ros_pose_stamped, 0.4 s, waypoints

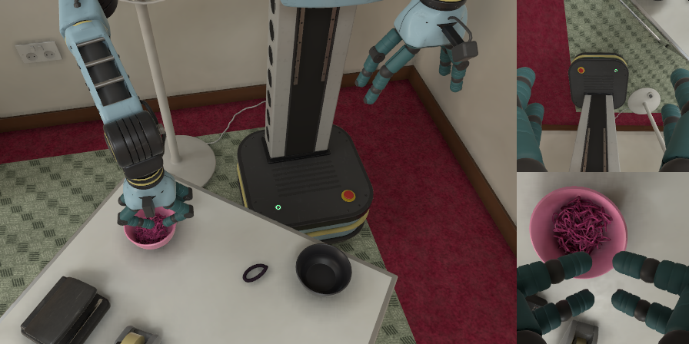R 444 -437 78, 0 0 -100, 6 100 0, 14, tips 19 -15 109, 19 15 109, -19 15 109, -19 -15 109. L 443 -29 339, 0 0 -100, 0 -100 0, 112, tips 19 66 131, 19 -66 131, -19 -66 131, -19 66 131. Camera 881 -346 767, -59 12 -80, 19 98 1
right_pose: {position: {x: 0.4440, y: -0.4366, z: 0.0776}, orientation: {x: 0.031, y: 1.000, z: 0.000, w: 0.002}}
right_gripper: {position: 0.0138}
right_thumb: {thumb_x: 0.0186, thumb_y: -0.0152, thumb_z: 0.1088}
right_index: {index_x: 0.0186, index_y: 0.0148, index_z: 0.1089}
right_middle: {middle_x: -0.0186, middle_y: 0.0148, middle_z: 0.1088}
right_ring: {ring_x: -0.0186, ring_y: -0.0150, ring_z: 0.1092}
left_pose: {position: {x: 0.4428, y: -0.0293, z: 0.3389}, orientation: {x: -1.000, y: -0.001, z: 0.001, w: 0.001}}
left_gripper: {position: 0.1117}
left_thumb: {thumb_x: 0.0186, thumb_y: 0.0661, thumb_z: 0.1310}
left_index: {index_x: 0.0186, index_y: -0.0661, index_z: 0.1310}
left_middle: {middle_x: -0.0186, middle_y: -0.0661, middle_z: 0.1310}
left_ring: {ring_x: -0.0186, ring_y: 0.0661, ring_z: 0.1310}

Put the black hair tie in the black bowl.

right_pose: {position: {x: 0.5010, y: -0.3573, z: 0.0835}, orientation: {x: 0.306, y: 0.952, z: 0.001, w: -0.002}}
right_gripper: {position: 0.0137}
right_thumb: {thumb_x: 0.0186, thumb_y: -0.0153, thumb_z: 0.1088}
right_index: {index_x: 0.0186, index_y: 0.0145, index_z: 0.1087}
right_middle: {middle_x: -0.0186, middle_y: 0.0150, middle_z: 0.1087}
right_ring: {ring_x: -0.0186, ring_y: -0.0147, ring_z: 0.1090}
left_pose: {position: {x: 0.4434, y: -0.0292, z: 0.3387}, orientation: {x: -1.000, y: -0.001, z: 0.001, w: 0.001}}
